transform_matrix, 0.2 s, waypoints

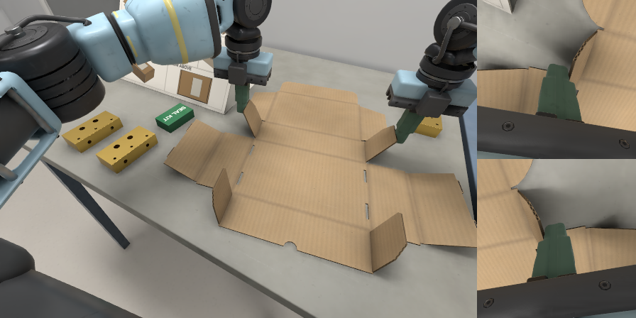R 650 -167 67, -1 0 -100, 1 -100 0, 0. L 645 166 66, -1 0 -100, 1 -100 0, 0. Base. Head 19 47. Camera 211 26 375, 65 22 -73, 32 -95 0
right matrix: 1.000 0.015 -0.005 0.650 0.015 -1.000 -0.004 -0.167 -0.005 0.004 -1.000 0.067; gripper: 0.000
left matrix: 1.000 0.011 -0.008 0.645 0.011 -1.000 0.003 0.166 -0.008 -0.003 -1.000 0.066; gripper: 0.000
base: 0.000 0.000 0.000
head: 0.331 0.820

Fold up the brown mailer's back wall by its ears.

right matrix: 1.000 0.013 -0.007 0.650 0.014 -0.998 0.059 -0.132 -0.006 -0.059 -0.998 0.069
left matrix: 1.000 0.013 -0.006 0.646 0.012 -0.998 -0.059 0.130 -0.007 0.059 -0.998 0.067
base: 0.000 0.000 -0.001
head: 0.329 0.820
